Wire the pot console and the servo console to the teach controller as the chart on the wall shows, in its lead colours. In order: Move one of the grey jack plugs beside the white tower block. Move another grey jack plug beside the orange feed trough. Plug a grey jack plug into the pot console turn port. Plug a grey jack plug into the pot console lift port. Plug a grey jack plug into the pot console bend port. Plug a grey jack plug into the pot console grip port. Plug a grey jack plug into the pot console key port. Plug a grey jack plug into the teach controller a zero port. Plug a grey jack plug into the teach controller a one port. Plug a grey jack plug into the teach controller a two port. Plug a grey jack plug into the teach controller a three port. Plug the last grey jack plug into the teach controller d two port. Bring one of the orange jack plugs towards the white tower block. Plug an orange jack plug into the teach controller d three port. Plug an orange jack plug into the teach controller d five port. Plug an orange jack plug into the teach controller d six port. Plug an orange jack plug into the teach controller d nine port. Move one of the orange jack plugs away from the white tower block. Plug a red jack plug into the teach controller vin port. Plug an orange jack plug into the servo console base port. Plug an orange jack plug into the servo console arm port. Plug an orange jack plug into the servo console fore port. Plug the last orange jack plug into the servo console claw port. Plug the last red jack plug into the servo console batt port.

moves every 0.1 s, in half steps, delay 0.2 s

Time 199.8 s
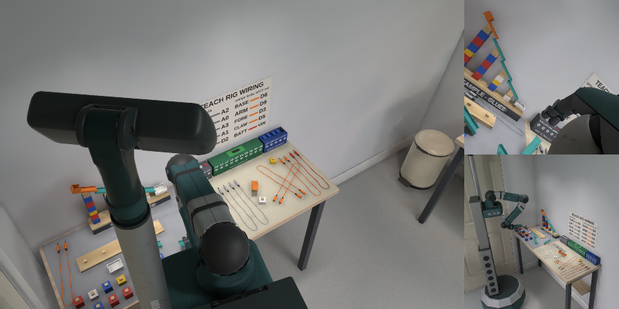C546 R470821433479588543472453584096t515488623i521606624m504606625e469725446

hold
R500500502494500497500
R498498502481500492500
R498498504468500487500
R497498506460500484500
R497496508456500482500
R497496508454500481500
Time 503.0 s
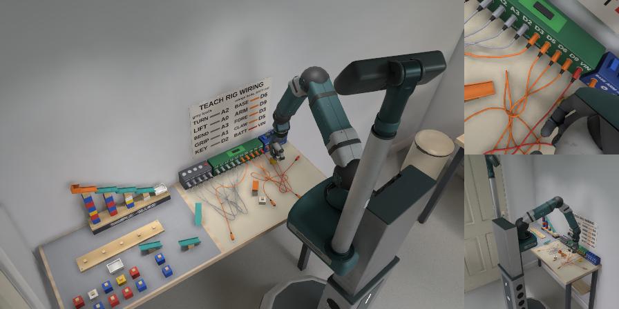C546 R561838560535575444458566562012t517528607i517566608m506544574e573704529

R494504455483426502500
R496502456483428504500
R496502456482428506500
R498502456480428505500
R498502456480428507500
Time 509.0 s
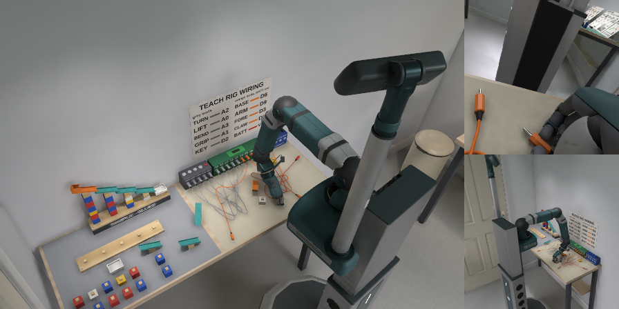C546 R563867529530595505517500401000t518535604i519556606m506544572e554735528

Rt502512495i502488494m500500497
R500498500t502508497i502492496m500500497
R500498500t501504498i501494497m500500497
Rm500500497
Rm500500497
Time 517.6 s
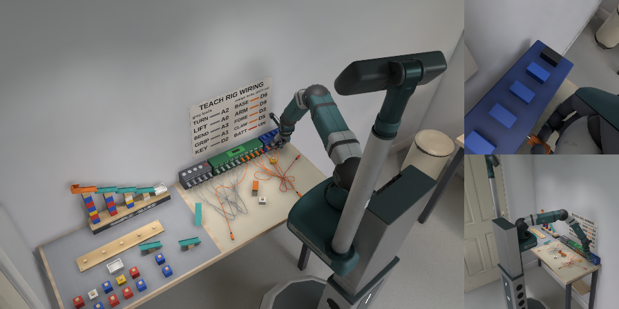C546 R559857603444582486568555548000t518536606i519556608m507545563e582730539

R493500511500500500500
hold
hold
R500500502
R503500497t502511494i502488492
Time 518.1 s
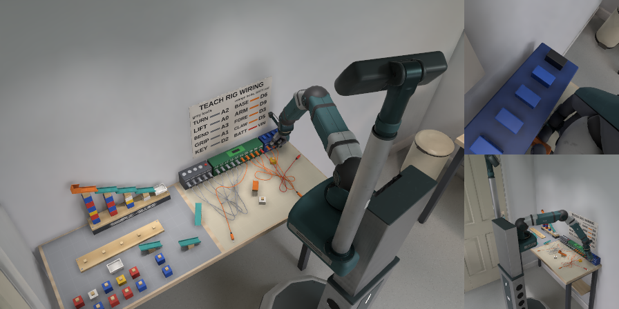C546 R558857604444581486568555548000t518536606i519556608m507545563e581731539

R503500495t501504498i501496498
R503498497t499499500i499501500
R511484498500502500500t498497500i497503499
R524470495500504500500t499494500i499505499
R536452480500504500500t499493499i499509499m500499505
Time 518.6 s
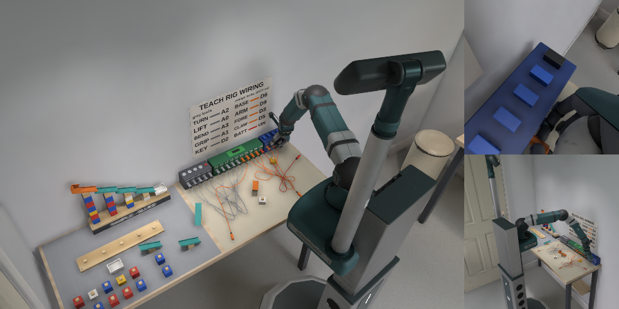C546 R559856603444582487568555548001t518535606i519558608m507545563e582729539

R534444461t499495500i499507500m500498507
R507444436504490499500m500499509
R476450414507474498500
R456462403509462496500m500501504
R448474399509456496500
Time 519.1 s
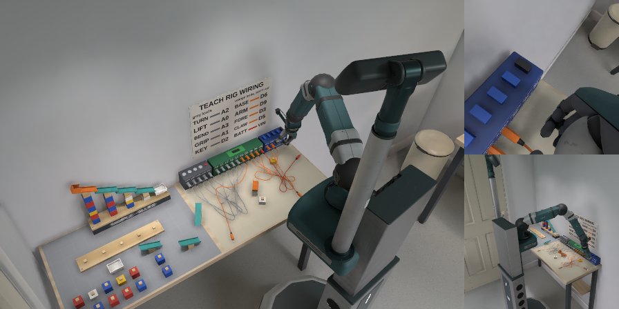C546 R564844593444582487567553551011t517528606i517566608m507543571e583710534

R446486400512452495500
R443492402514450495500m500500501
R445496404514450495500
R446498409514450495500
R447500411514450495500
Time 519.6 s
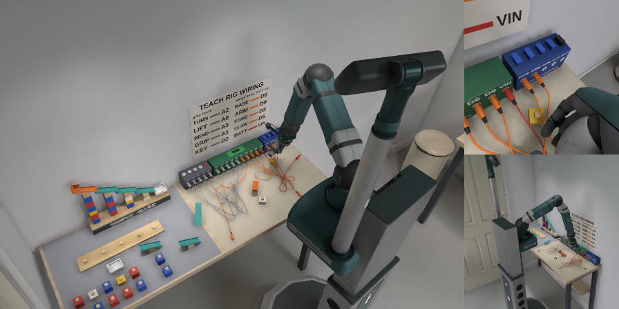C546 R551839567456587476542543580011t517528606i517566608m507544574e574698526

R449500412514450495500
R451500414514450495500
R450500416514450495500
R450500416514452495500
R450498416515452497500
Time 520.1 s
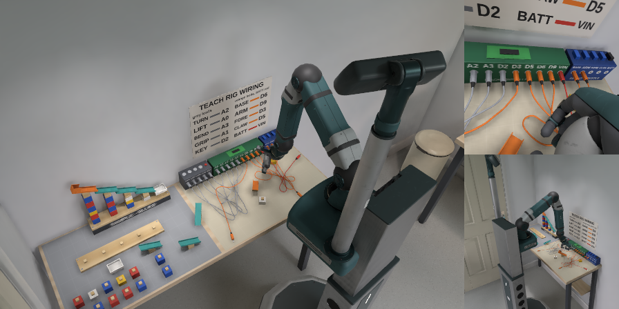C546 R540839545473592471503530595011t517528606i517566608m507544574e562696518

R452498416515450497500
R452500416515450497500
R454500417515450497500
R457500415515450497500t500499500
R455502415517450498500
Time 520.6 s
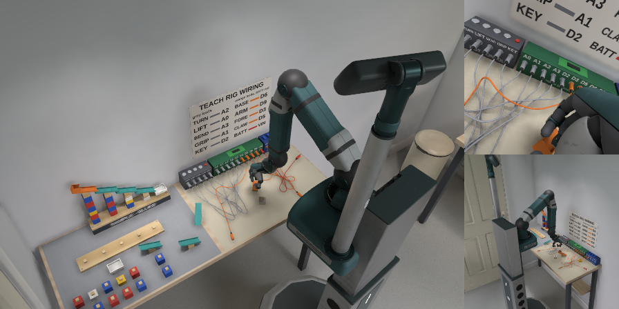C546 R528839522491597478456516588011t517528606i517566608m507544574e550696509

R453508413516448500500
R454518411516448500500
R453528406516448500500
R453544406514448501500
R454556409514452503500
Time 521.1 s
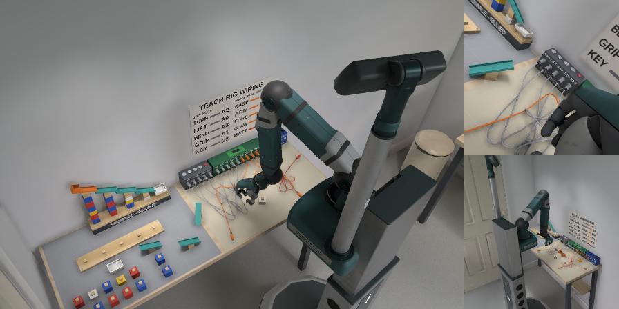C546 R518841503499599489423506564012t517528606i517566608m507544574e535701495

R462554421510462502500
R470546437508470502500
R482528463
hold
R499500496
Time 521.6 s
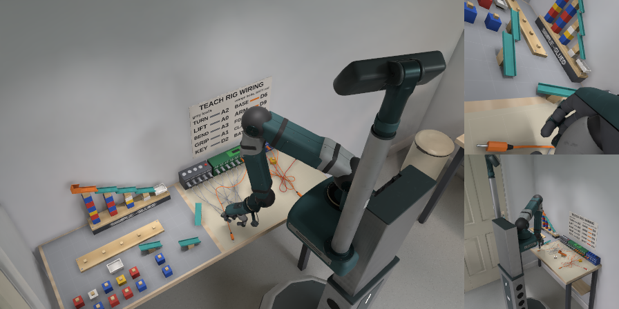C546 R509854485500600500406500533012t517527606i517566608m507544574e523714483

R500500498500500500500
R499504496
R498526489500496500500
R498548481500494500500
R500556484
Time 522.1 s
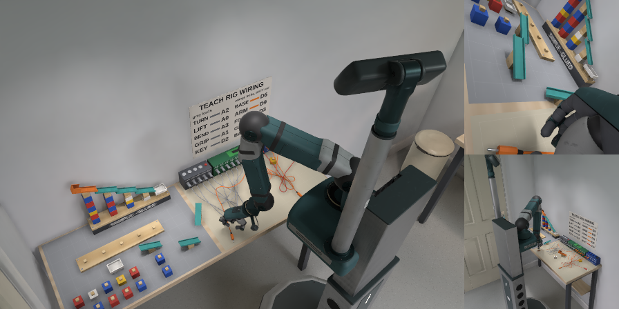C546 R508856483500600500405500532012t517527606i517566608m507544574e522717482

R498550489500498500500
R499532494500498500500
R501516496t501505500i501495500
hold
R501502502t500504500
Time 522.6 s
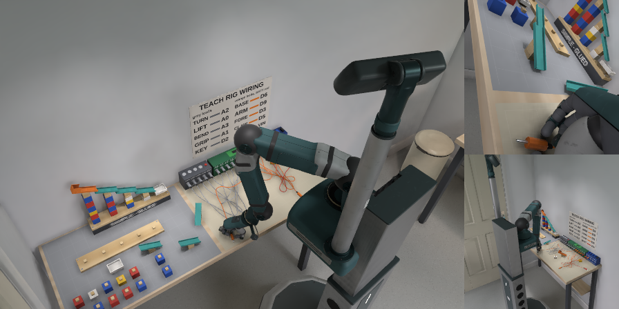C546 R508866480500600500404500529012t517528606i517566608m507544574e519728481

R503502505500502500500t500502500i500496500
R503502505i500496500
Rt500502500i500496501
R501502502i500501500
Rt500504498i501496498m500500499
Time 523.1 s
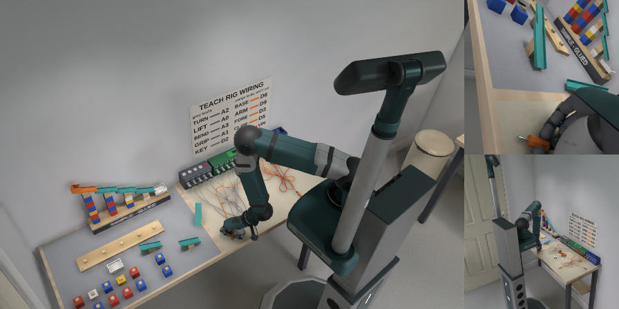C546 R508867481500600500405500530004t518533606i518559607m507544574e519728481

Rt501510495i502491495m500500497
Rm500500498
R502500500t500502499i500498499m500500501
Rt500497502i499503501
Rt500495503i499505501
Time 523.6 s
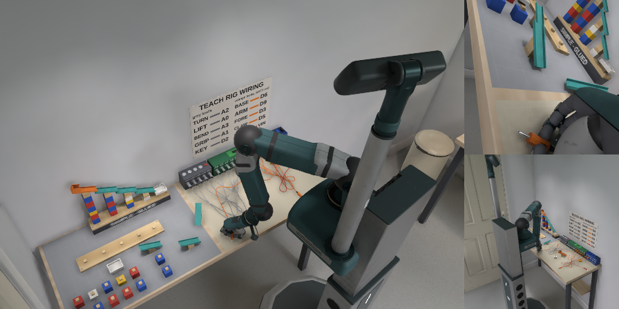C546 R508867481500600500405500530000t518536605i519557606m507544572e519728482

Rt500496502
R500500500
Rt500497501
hold
Rt500498500
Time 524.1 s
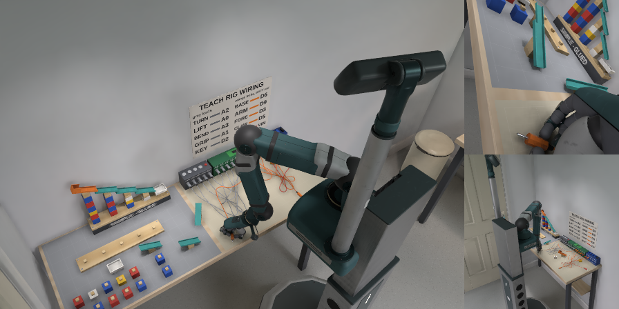C546 R508867481500600500405500530006t518532607i518562607m507544574e519728482

Rt500498500
hold
Rt500498500
hold
Rt500499500
R500500498t500501500
R499500498
R499500498
Rt500505500i500496500
hold
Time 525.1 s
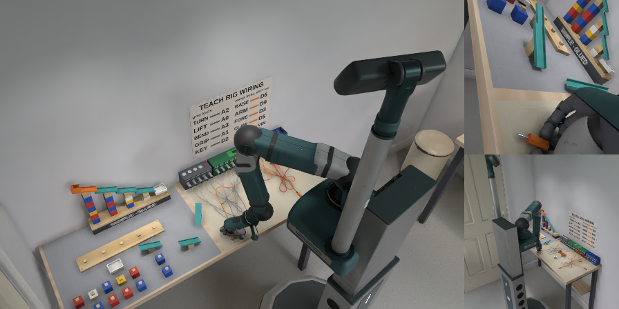C546 R508867481500600500405500530008t518530606i518562607m507544574e519728481

R500502502i500496500
R501502504t500503500i501496501
R503502505t500503498i501496498m500500499
Rt501509495i502491495m500500497
R501502502t501514491i502487491
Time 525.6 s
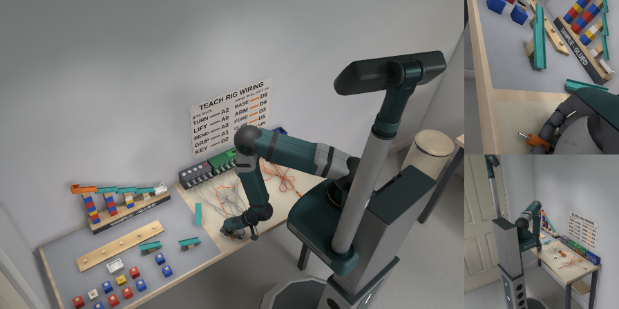C546 R508867481500600500405500530002t518534607i519558608m507544574e519728482

Rm500500497
Rt501514493i501486492m500500497
Rt502513494m500500497
Rm500500497
Rm500500497
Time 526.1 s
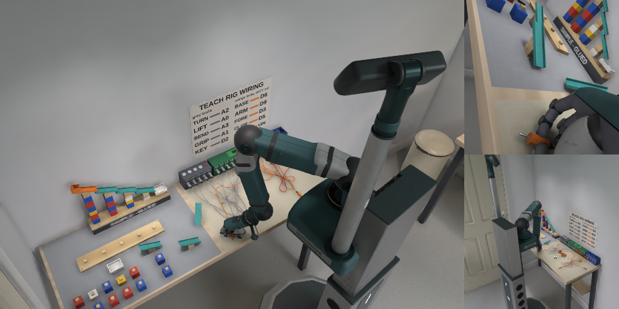C546 R508867481500600500405500530000t517537605i522556607m507544569e519728482

hold
Rm500500497
hold
R502498500
Rt503513493m500501498
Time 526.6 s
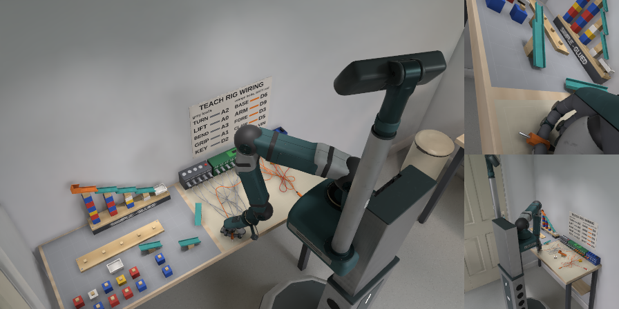C546 R508867481500600500405500530000t518537605i521556607m507544564e519728482

R500496500
hold
R499480504500502500500
R498454508498504500500
R496428517496508499500
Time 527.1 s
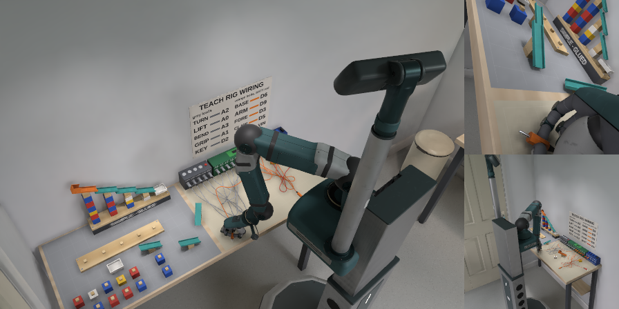C546 R508864482500600500405500531000t518537605i521556607m507545563e519726482

R494414532494514499500
R491408545493520496500
R489408553491524496500
R489412561489528495500
R490418574487534495500
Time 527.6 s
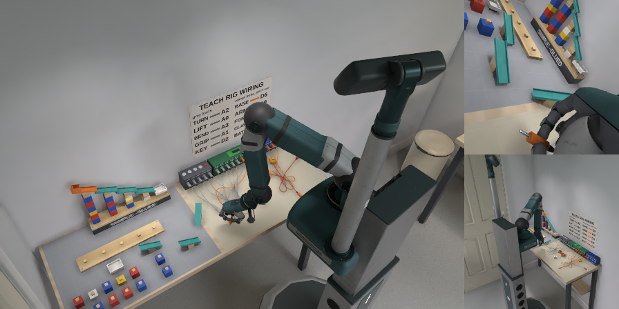C546 R506843490501600494410504544000t519537605i521556607m507545563e529702485

R490422586485538494500
R490426592485540494500
R492430595485540494500
R491432597484540496500
R493432597484540496500
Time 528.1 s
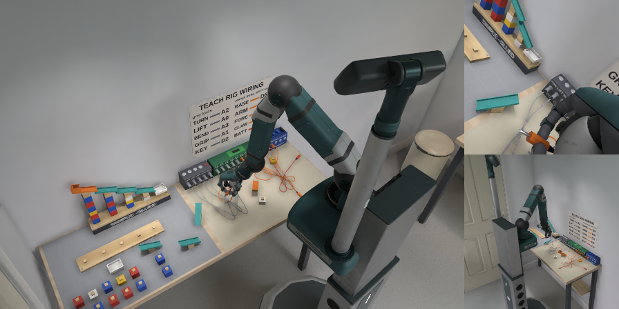C546 R503823510501598480430515570000t519537605i521556607m507545563e547683490

R495432598484540496500
R505436600484540496500
R519444601483544496500
R538460600483548496500
R558476594483550496500
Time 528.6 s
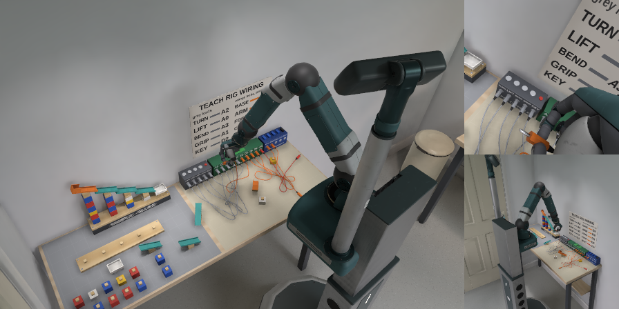C546 R503806535494594466461529587000t519537605i521556607m507545563e558677494

R574492586484550496500t503513494i501486491
R585504576486548497500
R588512571486548497500
R588514569486548497500
R591514567486546499500
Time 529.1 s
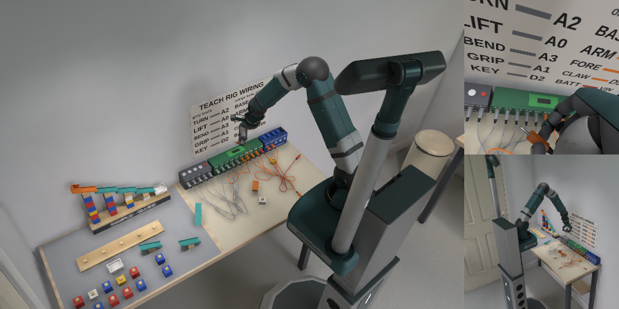C546 R521804555479589458503543590000t520537605i519556607m507545563e567678504

R589512567488546499500
R589514567488546499500
R591518567488546499500
R589528565488544499500
R584540561488542499500
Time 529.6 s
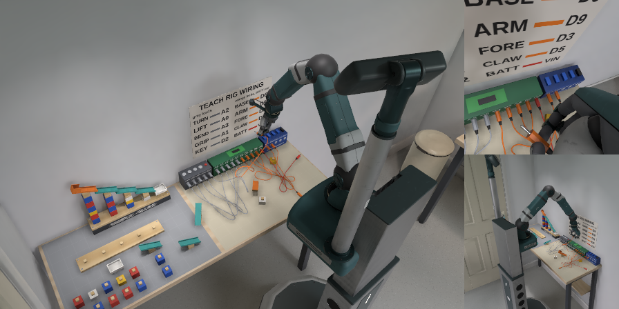C546 R545808574461584461543554573000t520537605i519556607m507545563e576683514

R575556555490536500500
R564572548492530498500
R554584540496524499500
R543590533498518500500
R539592528498516500500
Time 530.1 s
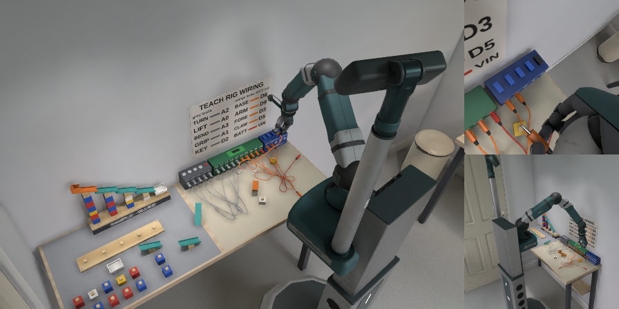C546 R561823586452581467561558554000t520537605i519556607m507545563e583698528

R537592527498514500500
R534592529498514500500
R527590531500512500500
R512578534500508500500
R495562536
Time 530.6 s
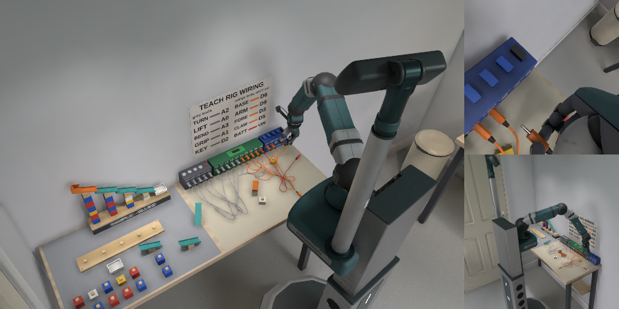C546 R570847594449581471568559544000t520537606i519556607m507545563e587720538

R490540526
R493518513
hold
hold
hold
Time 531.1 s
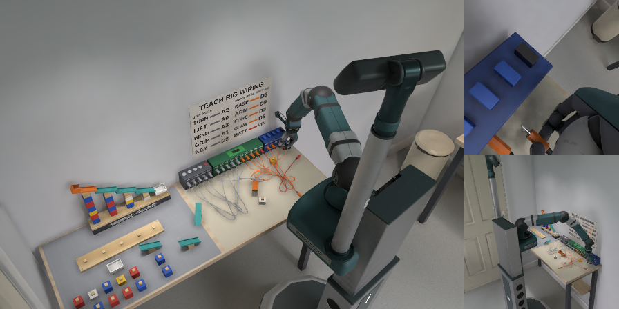C546 R569857600448581471568559543000t520537606i519556607m507545563e587732540

hold
hold
hold
R495504505502498500500
R489510512502496500500
R486508515
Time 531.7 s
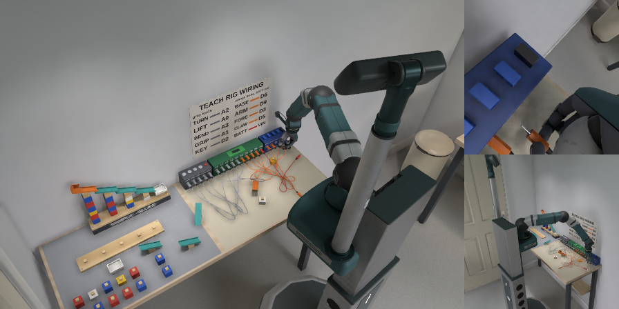C546 R568857600448581472568559544000t520537606i519556607m507545563e587732540

R488504516500498500500
R492500517t500513494
R493498513
hold
R497498503
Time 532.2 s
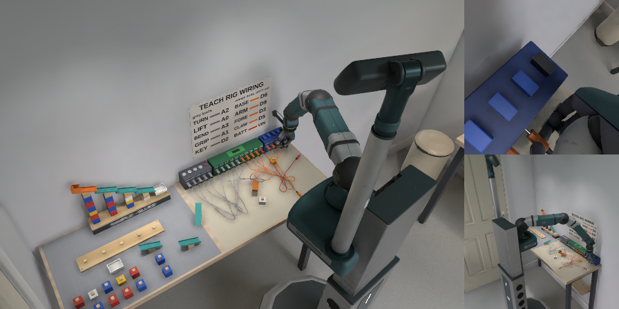C546 R566858604449581471567559545000t519537606i519556607m507545563e586737541

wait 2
R496498509
R492498515500502500500
R490498516
R490498514
R490498514
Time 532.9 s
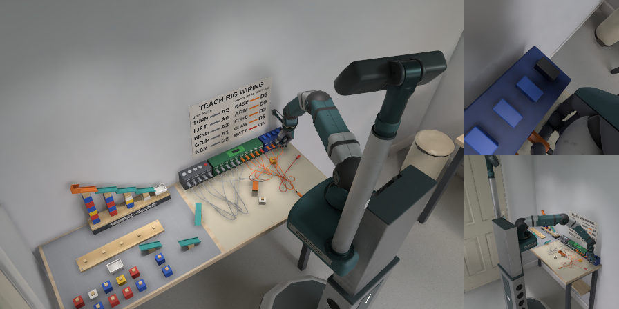C546 R565858605448581471568559544000t519537606i519556607m507545563e585739541

R491498512
R494500509
hold
hold
hold
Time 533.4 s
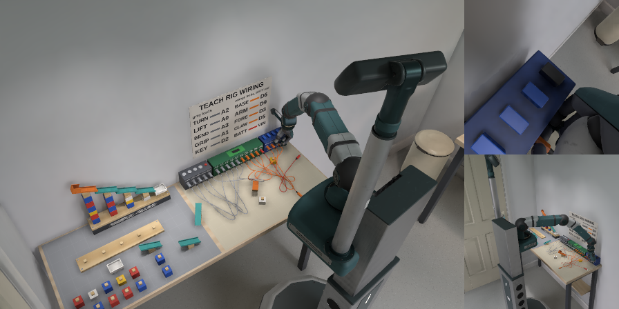C546 R564858606448581471568559544000t518537606i519556607m507545563e585740541

hold
hold
hold
hold
hold
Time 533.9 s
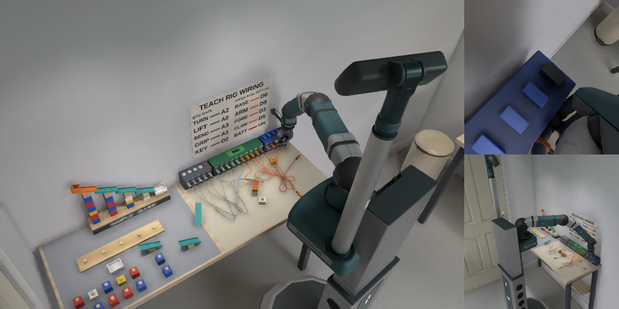C546 R564858606448581471568559544000t518537606i519556607m507545563e585740541

hold
R500498502
R503500495t502510495i502489493
Rt500503499i500496498
R502498499500500500500t499499500i500501500
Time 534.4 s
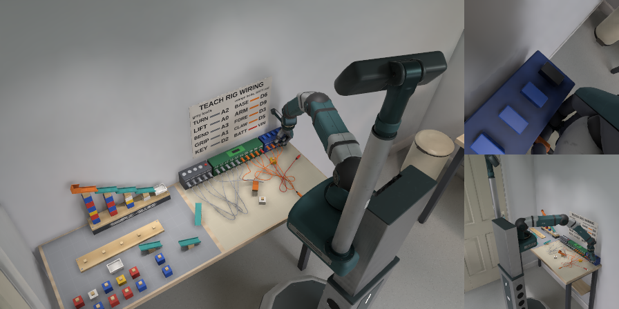C546 R564858606448581472568559544000t519536606i519556607m507545563e585739541

R512482501500502500500t499497501i500503500
R527466498500504500500t499495501i500505500
R539446483498500500500t499494500i499508500m500499505
R544438463496492499500i499506500m500499506
R535436441492470498500m500500506
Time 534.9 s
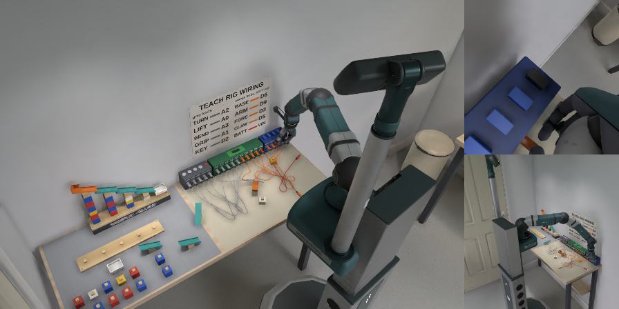C546 R569851605448581472568559543007t518531607i519562607m507544563e588731540

R520444425486448499500i499501500m500500506
R508460426484434498500m500500506
R500476438484428500500t500499500
R498488450481426502500
R493496459481426504500i500501500
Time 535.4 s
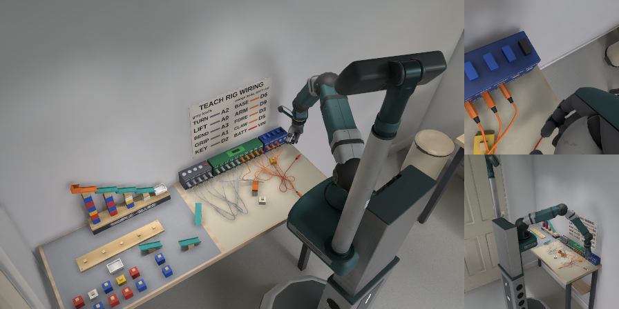C546 R575839587468577445544564563011t518529606i517566607m507544573e590714537

R492500463482426506500
R492502465482428508500
R492504465481428510500
R491504467481430510500t500499500
R492504465483430512500
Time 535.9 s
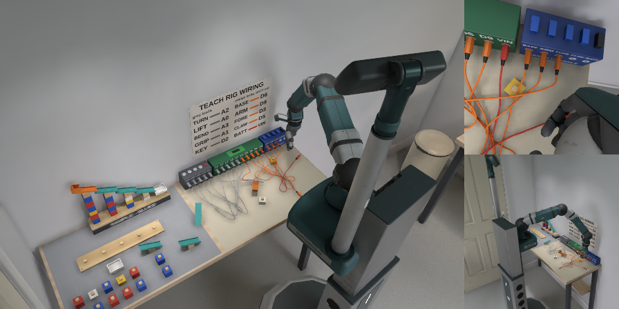C546 R574838575512564424490577564012t518528606i517566607m507544574e586717537

R492504465482430514500
R492504463480430516500
R492502463480430516500i500501500
R495502462479432518500
R495502460479432520500
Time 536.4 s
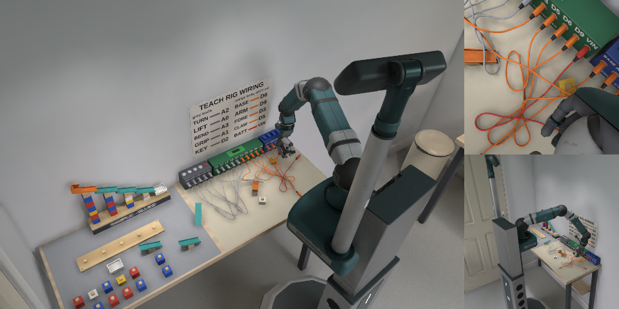C546 R573839566550557435448580529013t518527606i517567607m507544574e580721537

R495502462478432522500
R495502462478434522500t499499500
R497502460476434523500
R497500460475434525500
R499500461475436525500
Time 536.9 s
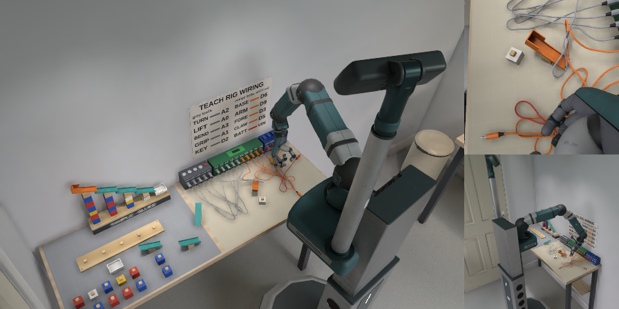C546 R573839557571559462431568475014t517526606i517567607m507544574e574721535

R499500461473438526500
R499500461473438528500
R499500461472438530500
R501506461470440530500
R503516462468442531500t500499500i500501500
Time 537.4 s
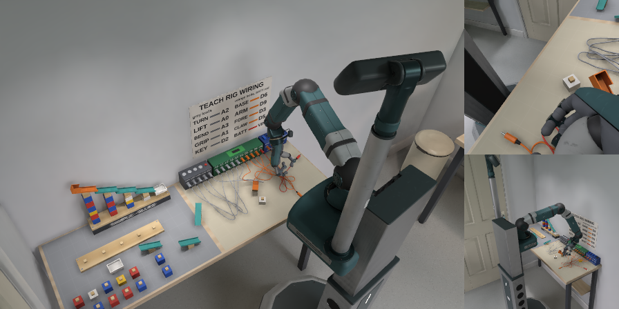C546 R572840548570570486443542429014t517526606i517567607m507544574e569719533

R503534462467442533500
R503548464469446534500
R501554469472454530500
R501552478478466523500
R501534488487480513500
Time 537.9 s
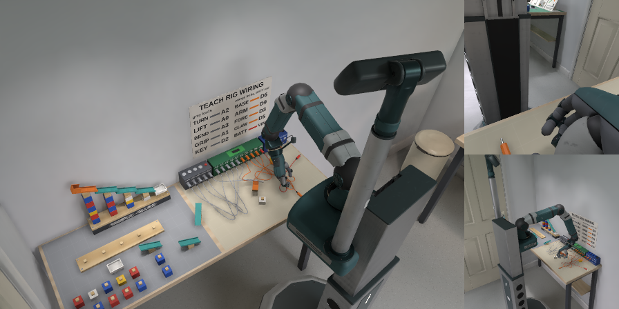C546 R572850539551586495479507403016t517526606i517568608m507544574e565726533

R501512496
hold
hold
R519512496500506500500
R541526491500512500500
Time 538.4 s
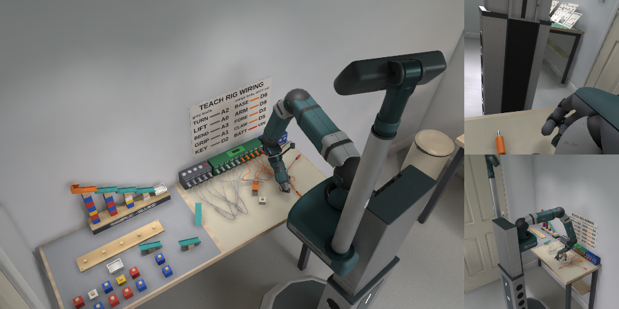C546 R572854537546588494487500401016t517526606i517568608m507544574e565730534

R557538487500516500500
R559542487502518500500
R544540490500514500500
R524536495500508500500
R507526498
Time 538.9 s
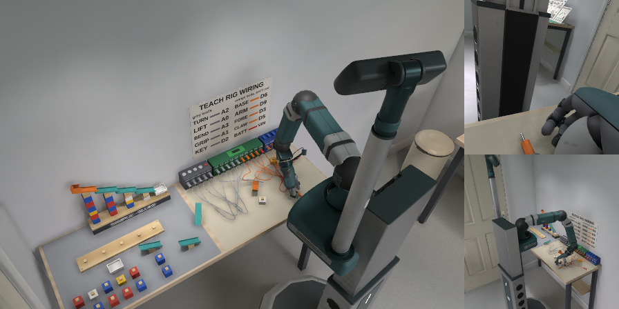C546 R585863534545588488474500403016t517526606i517568608m507544574e575736538

R500514498t500505500i500495500
Rt500505500
R498504500
R496504501500498500500i501496500
R493504502i500496500
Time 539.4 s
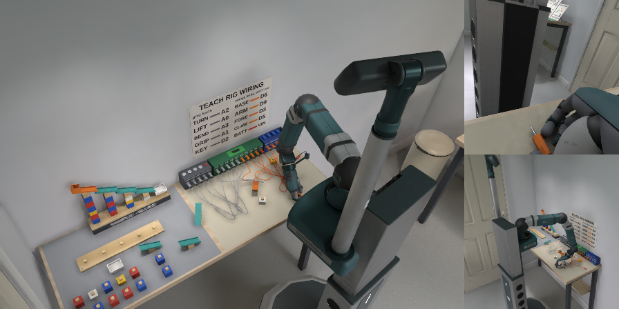C546 R585866534545588487473500404009t518529606i518564607m507544574e575739538

Rt499502501i500496501
Rt499502501i500496501
Rt499503501i500496501
Rt499504500i501495500
Rt499503498i500497498
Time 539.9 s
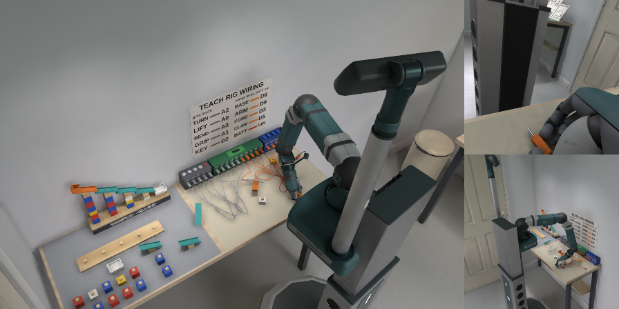C546 R585866534545588488474500403004t519532607i518559608m507544574e575740538

Rt500508495i502493495m500500497
R498502500t501514492i503488492
R498498500m500500497
Rt501511496i502489495m500500497
R500496500t501506498i502493497m500500497
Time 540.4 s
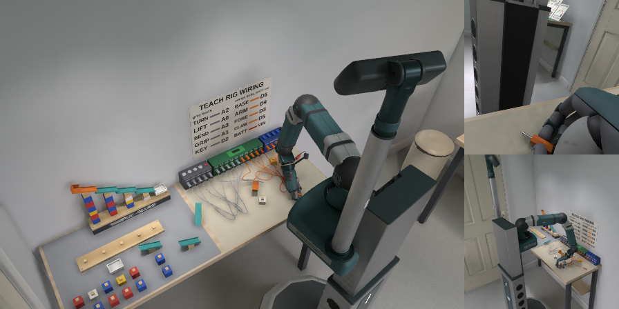C546 R585867534545588488474500403000t518536604i519557606m507544571e575740538

Rt501504499i501494498m500500497
Rm500500497
Rm500500497
Rt501506498i501493497m500500497
hold
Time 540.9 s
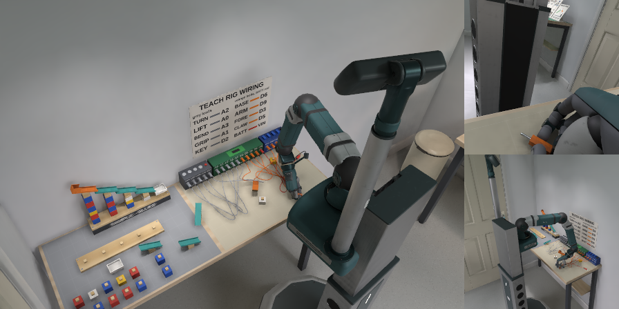C546 R585866534545588488474500403000t518535605i519557608m507544566e575739538

Rt501507498i501492496m500501497
hold
hold
R500496500
R502486499
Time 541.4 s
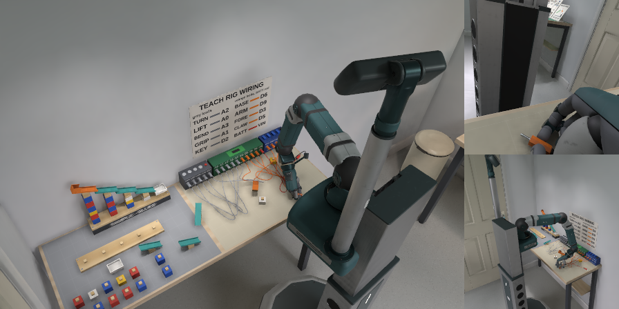C546 R585866534545588488474500403000t518535606i519556608m507545563e575739538

R510466492500502500500
R526456479500508500500
R548462464500514500500
R563472451500520498500t501508496
R568474450501526496500
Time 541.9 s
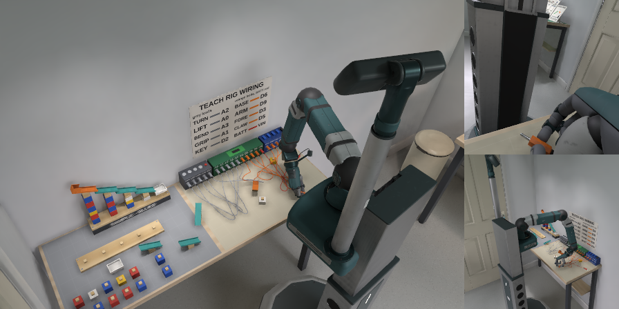C546 R592858529544588485467500406000t518535606i519556608m507545563e579730539

R554474466507532489500t502509495i502491494
R528474494513536479500t502511494i502489493
R504472519517536471500t502512494i502488492
R488474534520538468500t502514493i502486491
R482476541520538468500t502515491i501485489
